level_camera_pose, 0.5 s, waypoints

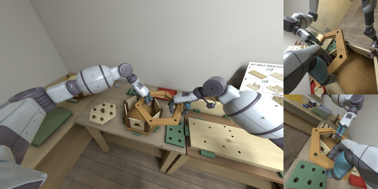R 230 486 384, 3 100 -2, -88 4 47, 40, tips 21 27 153, 34 87 154, 8 87 155. L 11 488 496, 13 96 26, -83 -4 55, 40, tips 22 -27 153, 34 -89 155, 9 -87 154. Base. Head 12 41. Camera 681, 0 66 75, 100 0 0
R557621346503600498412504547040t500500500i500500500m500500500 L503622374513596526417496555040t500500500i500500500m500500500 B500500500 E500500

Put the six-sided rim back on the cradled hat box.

R526622348503600497428504570025t501527493i498486497m499486495 L481623391520596521436496576026t501480495i499512498m500510497
